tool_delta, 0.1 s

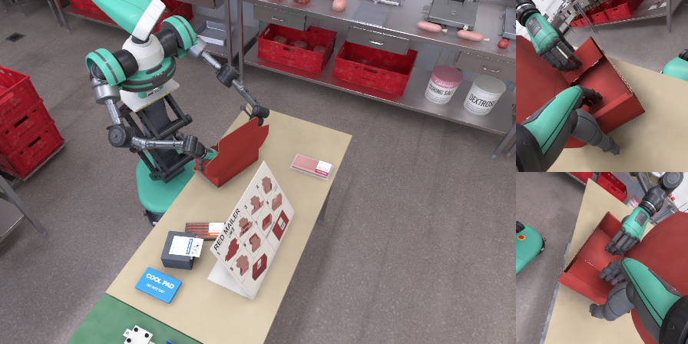R -211 1251 1078, -10 99 -9, 72 14 68, 57, tips 15 12 124, 21 82 126, 4 86 126, -12 82 122, -28 84 109. L -60 1302 1230, 0 100 0, 71 0 71, 95, tips 15 9 124, 21 -102 125, 5 -101 125, -12 -102 122, -28 -101 104. Base. Camera 2119, 1 77 64, 100 -1 0

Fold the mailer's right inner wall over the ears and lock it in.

R497502509499499500494t500504500i500496499m500496500r500496500l500497500 L503508524490504500485t500499501i500500500m500523503r500500500l500500500
